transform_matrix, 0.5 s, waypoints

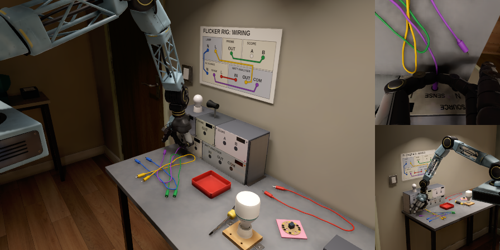R 822 55 42, 16 5 -99, 15 99 7, 0, tips 0 -14 158, 30 109 170, 0 9 159, -30 111 168. Base. Camera -19 -688 620, 71 59 -38, 64 -77 -1
matrix: -0.976 0.151 0.159 0.822 0.160 0.986 0.046 0.055 -0.150 0.070 -0.986 0.042; gripper: 0.000; thumb: 0.000 -0.014 0.158; index: 0.030 0.109 0.170; middle: 0.000 0.009 0.159; ring: -0.030 0.111 0.168
base: 0.000 0.000 0.000

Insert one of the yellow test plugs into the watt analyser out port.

matrix: -0.966 0.202 0.162 0.791 0.212 0.976 0.043 0.058 -0.150 0.076 -0.986 0.074; gripper: 0.016; thumb: 0.000 -0.021 0.158; index: 0.030 0.124 0.158; middle: 0.000 0.019 0.160; ring: -0.030 0.125 0.157
